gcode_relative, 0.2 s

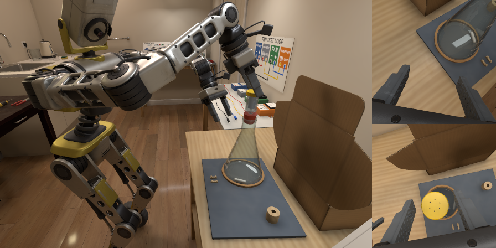R 625 -78 322, 48 12 -87, 24 -97 0, 58. L 538 63 166, 47 -33 -82, -56 -83 1, 70. Camera 555 -665 489, -20 87 -45, 98 22 -2

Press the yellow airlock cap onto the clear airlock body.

T1 G91 G1 X-2.6 Y-1.1 Z6.8
